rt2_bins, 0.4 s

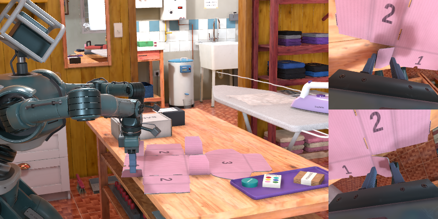R 403 -135 53, 0 12 -99, -5 -99 -12, 40. L 421 184 54, -1 -11 -99, -6 -99 11, 40. Base. Camera 411 -1720 577, 6 98 -20, 100 -7 -3

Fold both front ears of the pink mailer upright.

0 130 162 149 159 126 127 164 126 94 149 97 130 129 163 128 128 128
